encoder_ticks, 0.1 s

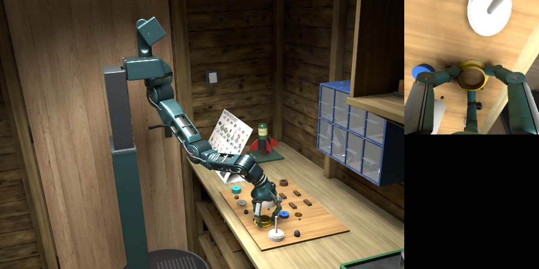R joints 65 45 56 29 -74 131, 371 -502 829, 0 0 -100, -95 30 0, 54, tips 0 -34 153, 31 18 153, -31 18 153. Torso joints 625. Base. Camera -165 -1684 1627, 24 92 -32, 96 -27 -5
2787,2561,2687,2382,1208,3542,54,0,-34,153,31,18,153,-31,18,153,625,0,0,2048

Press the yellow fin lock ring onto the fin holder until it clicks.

2785,2564,2718,2378,1177,3559,38,0,-25,150,18,11,148,-19,11,149,625,0,0,2048
